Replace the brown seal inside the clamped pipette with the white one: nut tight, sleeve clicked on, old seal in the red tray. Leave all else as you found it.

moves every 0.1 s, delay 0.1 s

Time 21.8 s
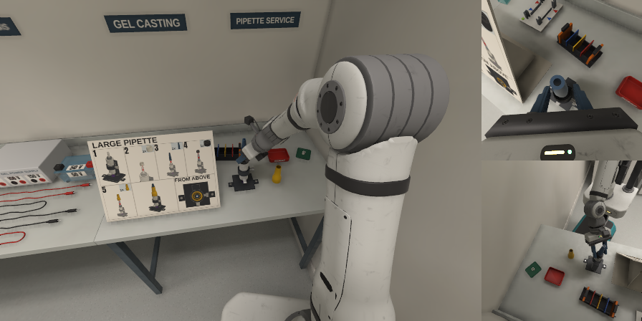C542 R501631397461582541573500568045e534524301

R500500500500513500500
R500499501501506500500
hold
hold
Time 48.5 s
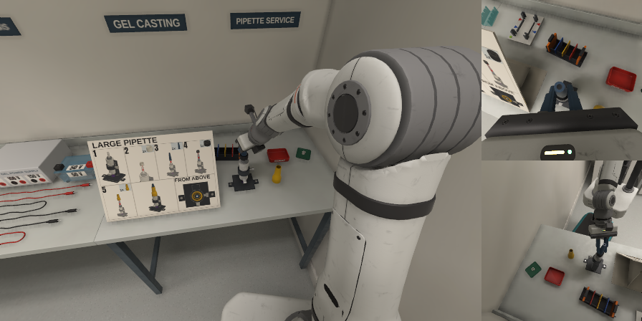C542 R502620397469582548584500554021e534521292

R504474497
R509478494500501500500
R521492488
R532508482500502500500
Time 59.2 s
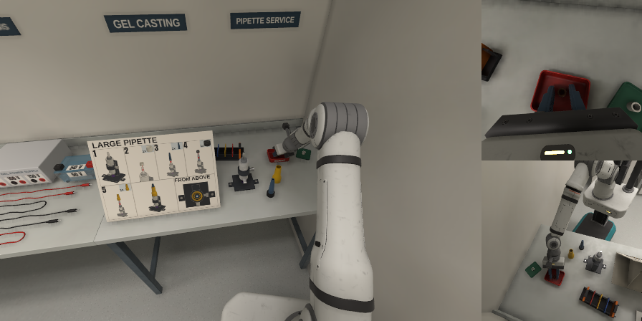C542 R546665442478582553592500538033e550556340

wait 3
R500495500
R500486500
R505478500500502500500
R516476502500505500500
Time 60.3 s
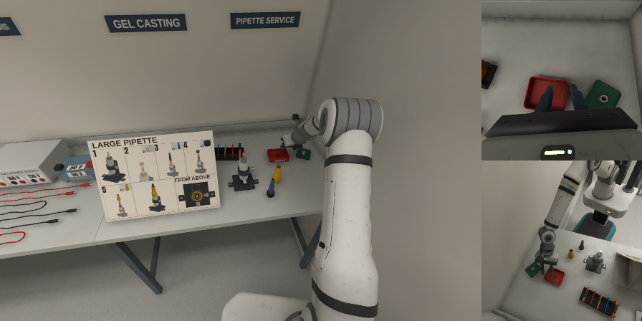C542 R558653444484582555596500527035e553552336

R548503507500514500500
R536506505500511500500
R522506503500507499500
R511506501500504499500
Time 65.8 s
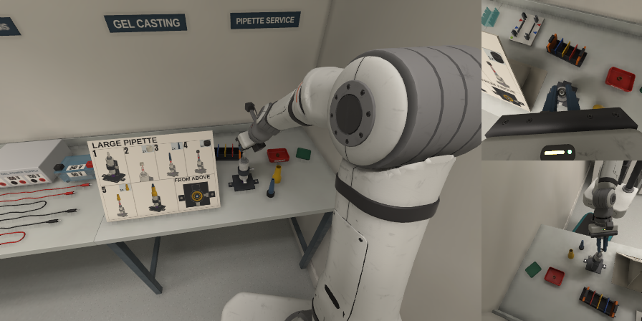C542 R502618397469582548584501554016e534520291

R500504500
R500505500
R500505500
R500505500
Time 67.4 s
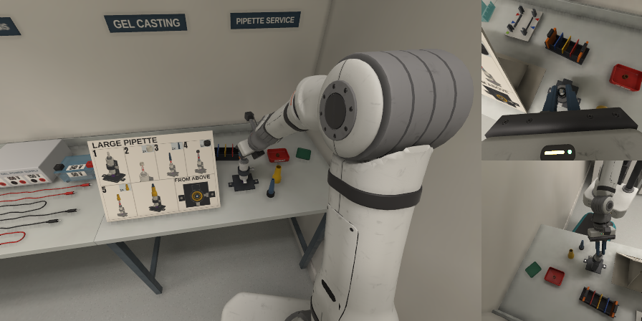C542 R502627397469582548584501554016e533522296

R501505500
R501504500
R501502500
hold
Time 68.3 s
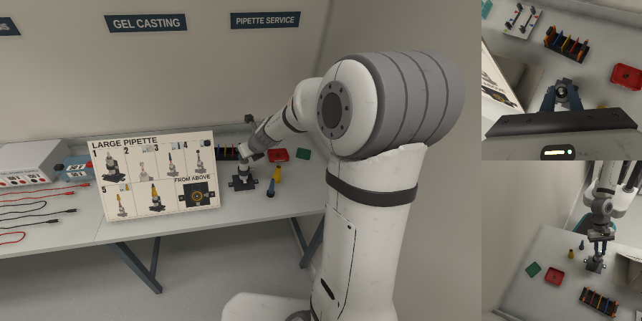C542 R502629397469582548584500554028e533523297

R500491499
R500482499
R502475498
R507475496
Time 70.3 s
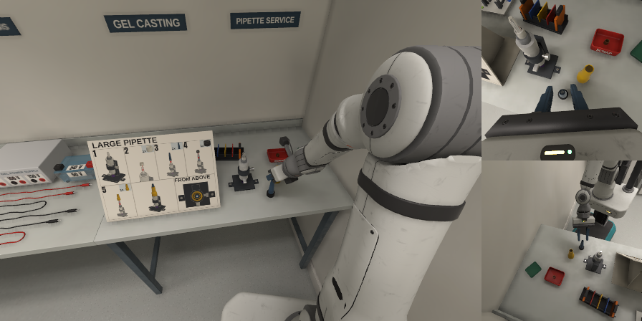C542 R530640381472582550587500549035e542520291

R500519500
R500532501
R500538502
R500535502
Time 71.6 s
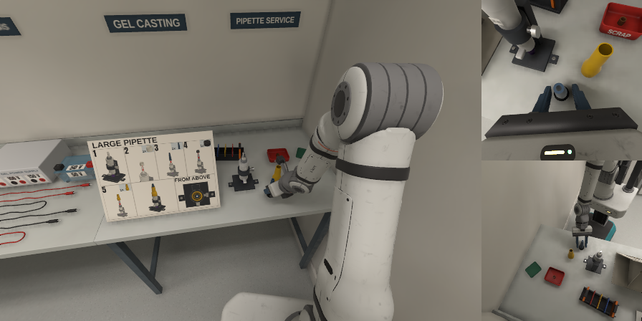C542 R530660382472582550587500549041e543529310

hold
hold
hold
hold
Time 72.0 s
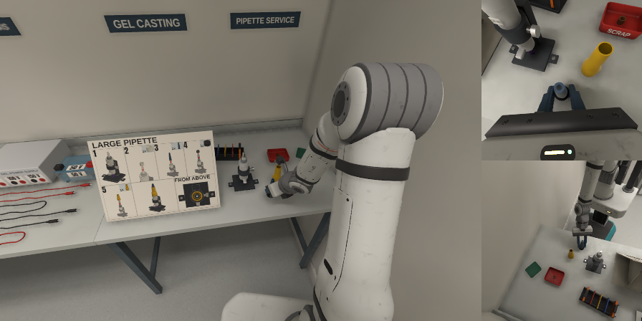C542 R530660381473582550588500548024e543529310

hold
hold
hold
R500496500
R500490500
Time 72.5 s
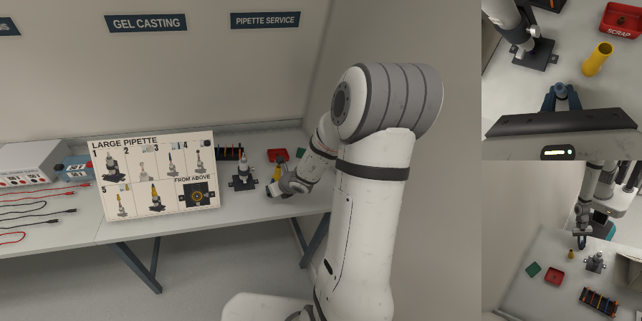C542 R530660381473582550588500548021e543529310

R500479500
R499468500
R497458500500499500500
R495450502
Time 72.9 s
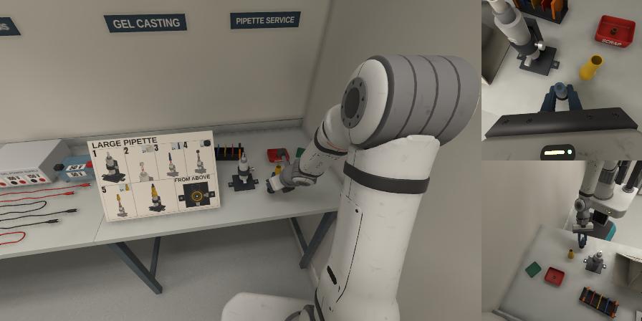C542 R529650382472582550588500548021e542525302

R490447505
R484448508500499500500
R477452512
R470457516499498500500
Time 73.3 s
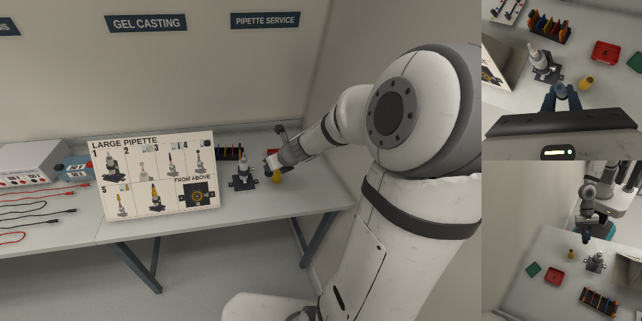C542 R524627385472582550587499550021e540519286

R464463519499497500500
R462467521
R465476520500498501500
R471489516
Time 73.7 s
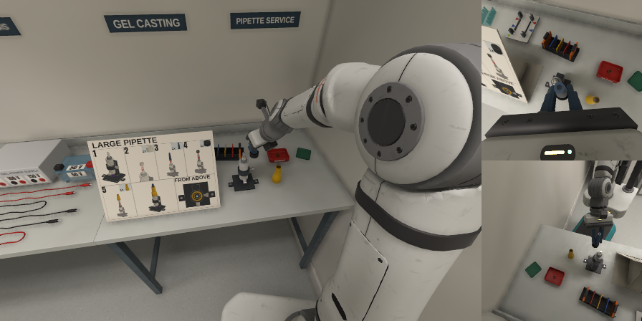C542 R509612393471582548585500552021e537518283

R480504511501498501500
R491517505
R498520501500500500500
R500514500
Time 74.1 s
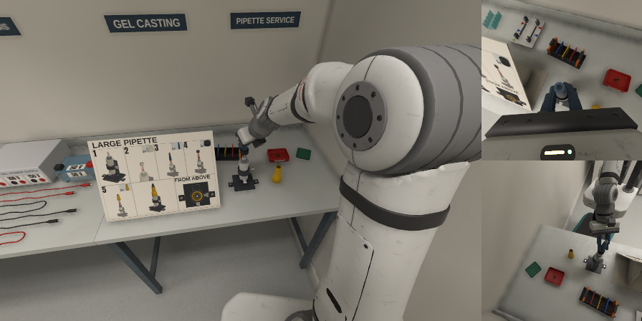C542 R502615397469582548584500554021e534519289

R500506500
hold
hold
hold
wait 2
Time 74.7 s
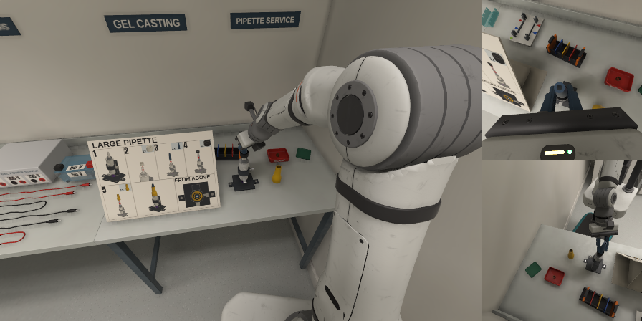C542 R502617397469582548584500554021e534520291

R500506500
R500511500
R500513500
R500511500
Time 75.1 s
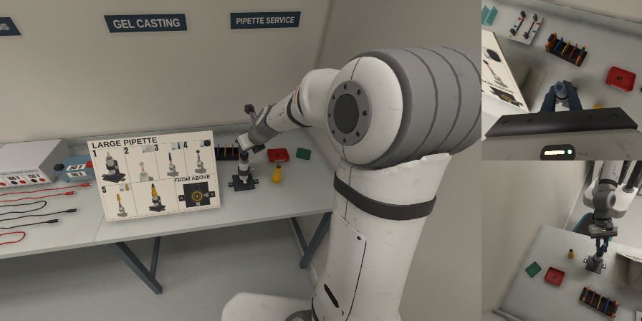C542 R502621397469582548584500554021e534521292

R500509500
R501506500
hold
hold
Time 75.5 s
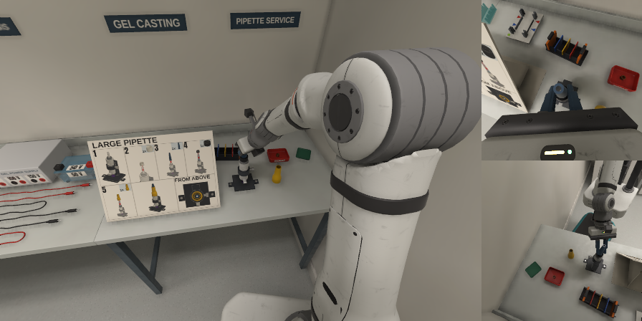C542 R502623397469582548584500554021e533521294

hold
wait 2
R501502500500500500524
R501501500
hold
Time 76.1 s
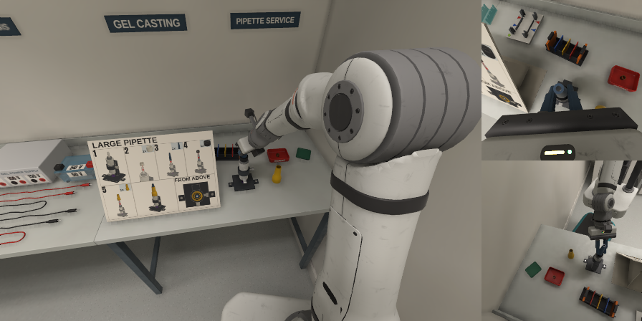C542 R502623397468582548584500554021e533521294

R500500500
R499499500500496499500
R499500499500490499500
R500502499500480500500
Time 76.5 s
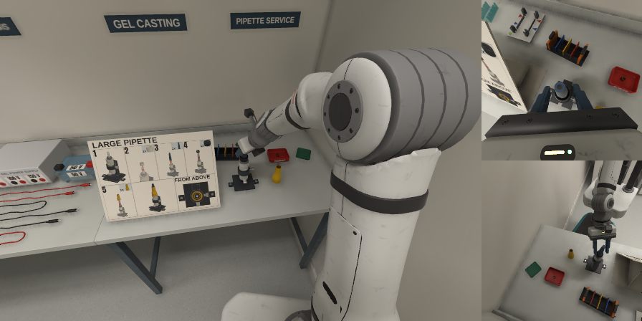C542 R502623397467582547582500558045e533521294

R499503499500469500500
R499503500500457500500
R499504499500447499500
R499505498500442499500
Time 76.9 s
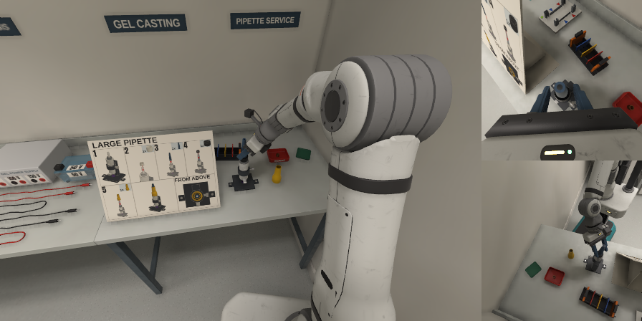C542 R501625397448582524542500591045e536525302

R499505497500442500500
R500505496500442500500
R501505496499442499500
R500505497499442499500
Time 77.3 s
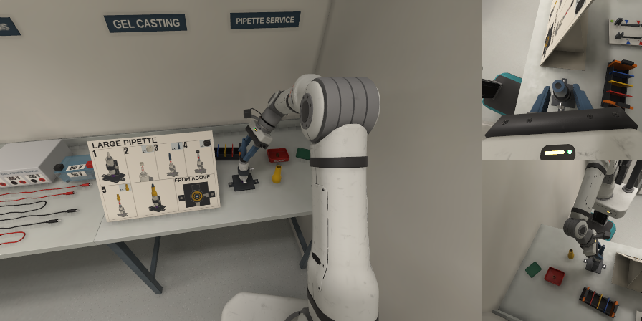C542 R501627396449582476457499590045e536537322

R501505497500442500500
R501504497500442500500
R501503498500444499500
R501503499500453499500
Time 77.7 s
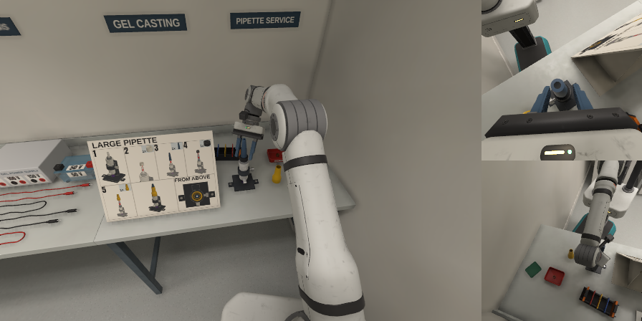C542 R502629395486582445403500525045e527554337

R501503499499464500500
R502501499499476500500
R501501500500487500500
R500500500500494500500
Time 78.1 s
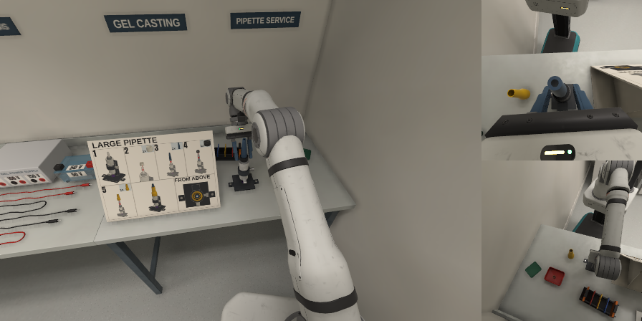C542 R502630395513582444403500477045e518559340

hold
hold
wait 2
R500500500500501500460
R500500500500500500460
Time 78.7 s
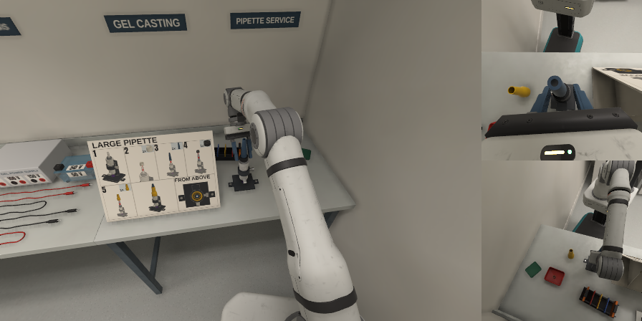C542 R502630395515582445403500474045e517560340

R500500499500500500460
R500500499500500500460
R499499499
hold
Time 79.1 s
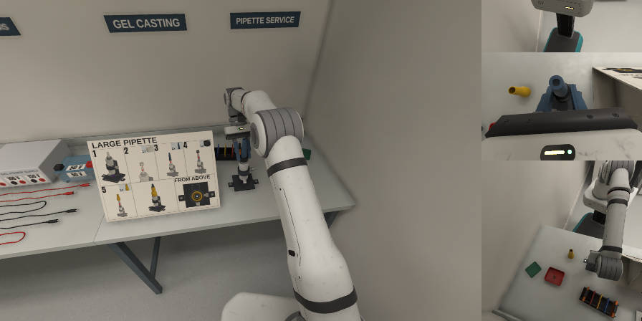C542 R502630395515582445403500475032e517560340

hold
R499499499501501500500
R498499499501504500500
R498499499500508500500
R498500499500516500500
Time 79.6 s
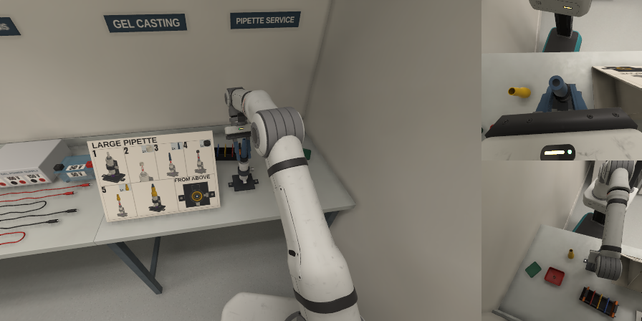C542 R502630395512582444402500478032e518559340

R498500499500528500500
R497500499500540500500
R497500499501549500500
R497501500500555501500
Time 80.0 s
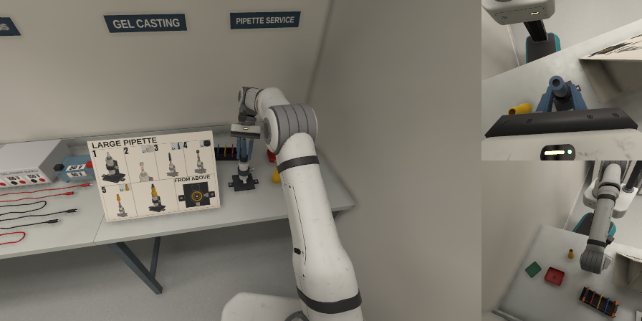C542 R502630395486582445403500525032e524557339

R497501501500557501500
R497501501500557501500
R497501502500556501500
R497501502501556501500
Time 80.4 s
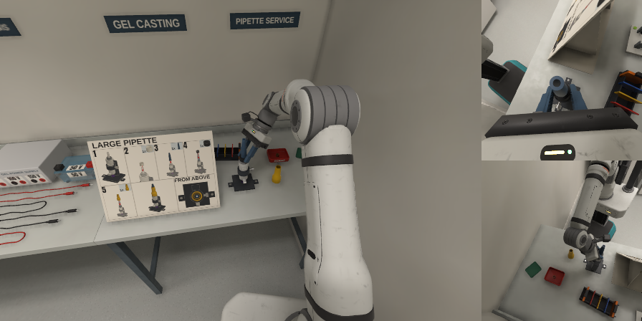C542 R501630396449582474455500589032e534543329

R498501503501557501500
R498501503501557501500
R499501503501557501500
R500501502501551501500
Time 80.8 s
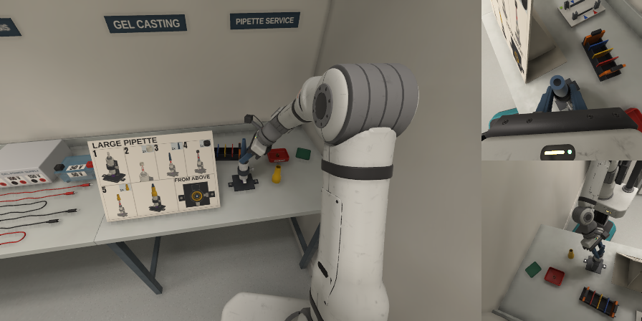C542 R501630397447582521538500592032e536529311

R500501502501541501500
R500501501501529500500
R500501501500518500500
R499501501500509500500
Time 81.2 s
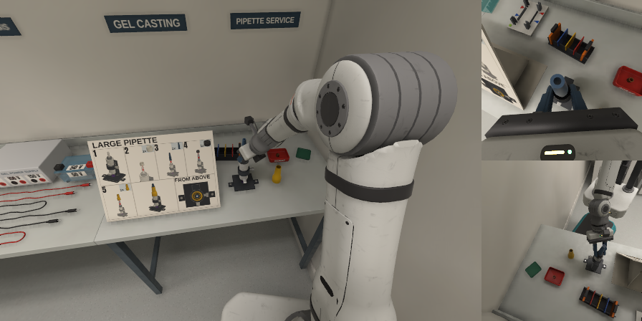C542 R502630397467582546581500558032e533523299

hold
hold
hold
R499500500501499500513
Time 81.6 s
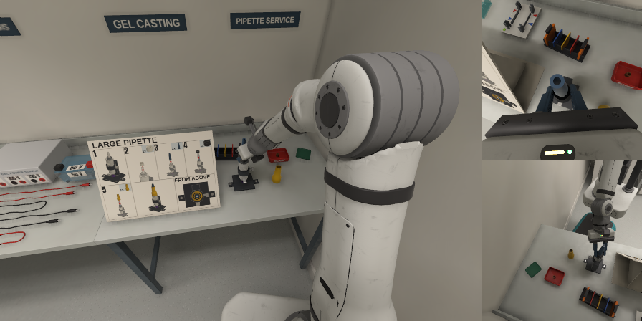C542 R502630397469582548584500554032e532523298

hold
R499499500500496500500
R499499500500493500500
R500500500500483499500
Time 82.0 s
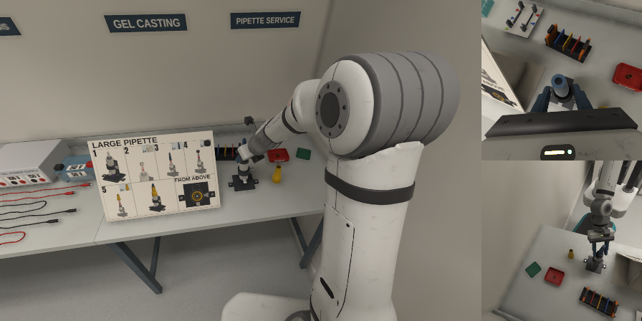C542 R502630397467582547582501557045e533523298

R499500500500472499500
R499499500500461500500
R499500499500454500500
R499501498500451500500
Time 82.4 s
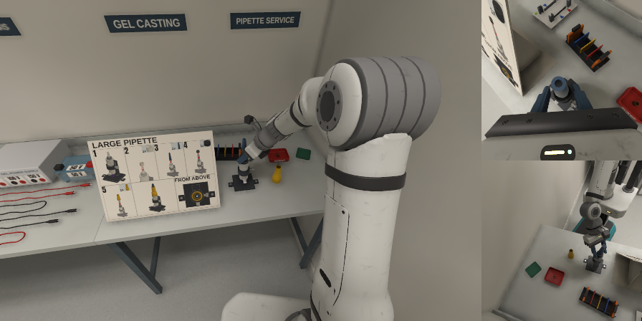C542 R501630397450582527548500588045e535526304

R500501498500451500500
R500500498500451500500
R500500497500451499500
R500500497500451499500
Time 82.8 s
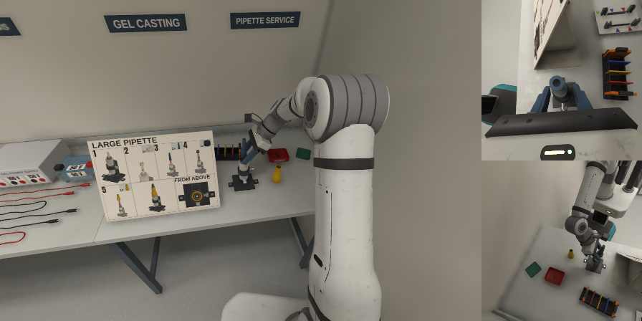C542 R501630396444582487476500597045e537535320

R500500497500451500500
R500500497499451500500
R500500498499451499500
R501500498500451499500
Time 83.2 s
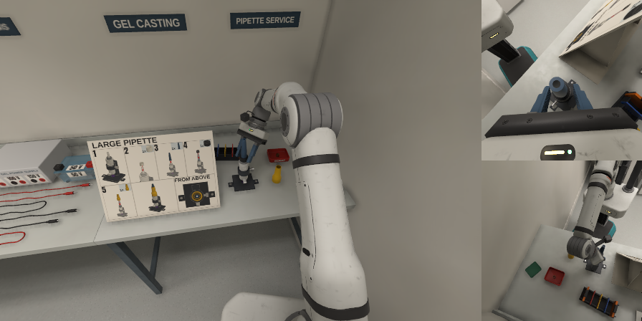C542 R501630395468582453417500556045e531549334

R502500498500452500500
R501499499500458500500
R501500500500466499500
R501500499500477499500
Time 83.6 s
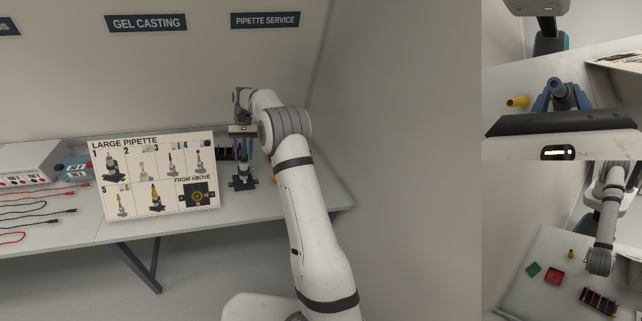C542 R502630395504582444400500492045e521558340

R501499499500487500500
R500499500500494500500
R500500500
hold
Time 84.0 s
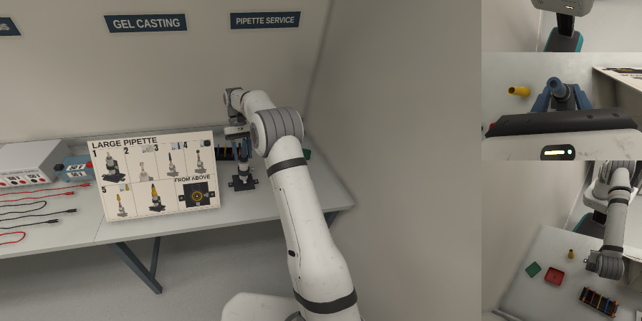C542 R502630395515582445403500474045e517559340

hold
R500500500500501500460
R500500500500502500460
R500500500500506501460
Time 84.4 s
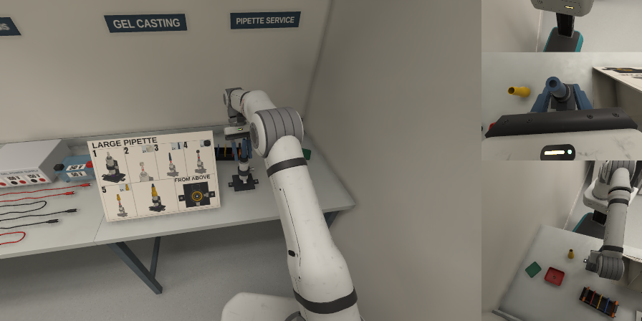C542 R502630395515582445403500475045e517559340

R500499500500511501500
R499499500500522500464
R497500499500533500500
R497500499500544501500
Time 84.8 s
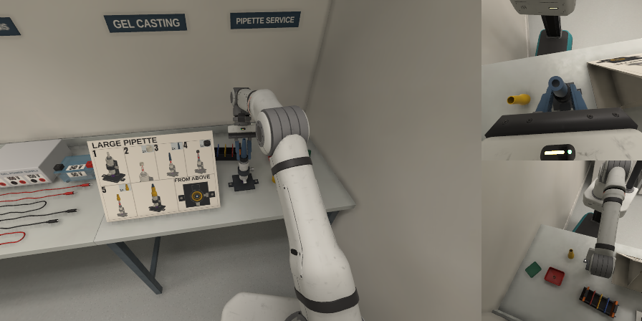C542 R502630395500582443400500500032e520559340

R497500500500553501500
R497500501500556501500
R497500501500557501500
R497500502500557501500
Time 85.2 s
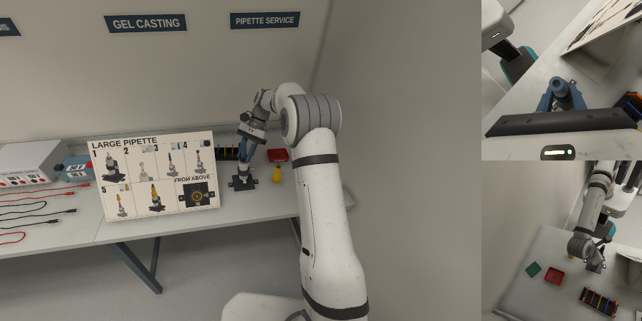C542 R501631395460582459429501571032e531549334

R498499502501556502500
R498499503501556501500
R499499503501556501500
R499499503501556501500
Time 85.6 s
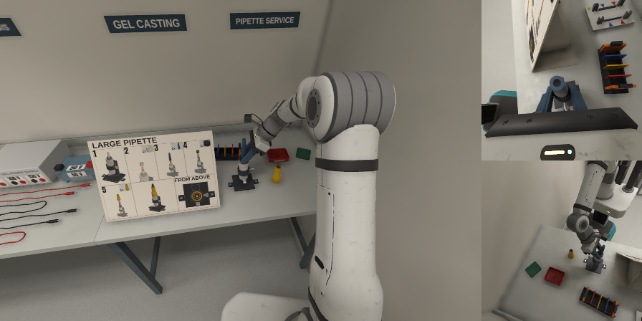C542 R501631396443582504507501600032e537534318

R500499503501555501500
R500499502501546501500
R500499501501535501500
R500499501501523500500
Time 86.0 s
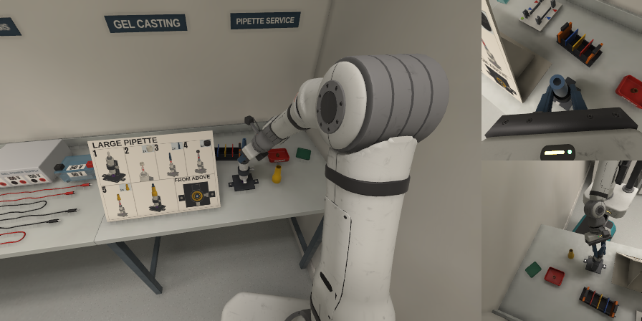C542 R502631397461582541573500568032e534524301

R500499501501513500500
hold
R500499500500501500500
hold
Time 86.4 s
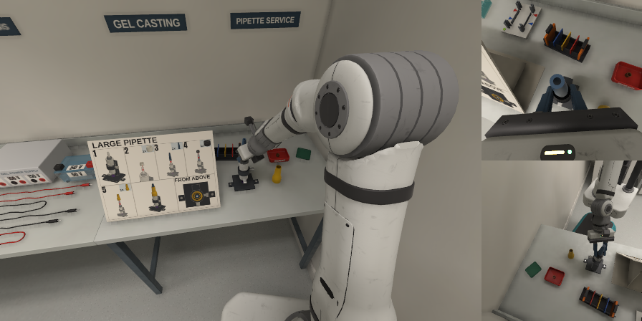C542 R502631397469582548584500554032e533523298

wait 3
R500498500
hold
hold
R500498500501500500513
R500497500501499500500
R499497500500497500500
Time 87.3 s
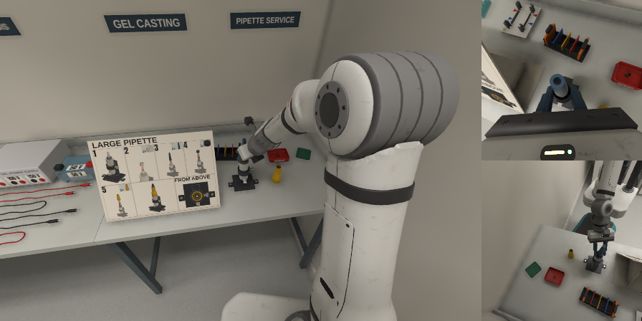C542 R502631397469582548584500554032e533523297

R499498499500493500500
R500501499500483500500
R499501500500472500500
R499500500500462500500
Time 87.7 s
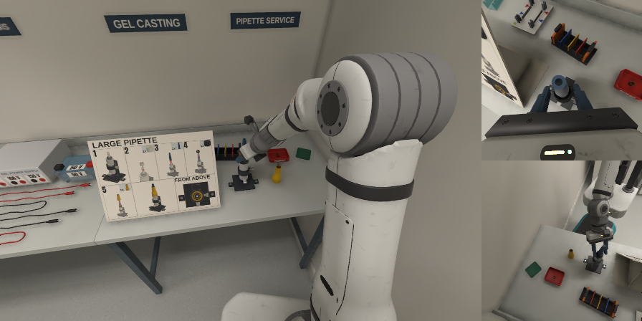C542 R502630397461582541573500569045e534523299

R499500499500454499500
R500501498500451499500
R500501497500451500500
R499500497500451500500
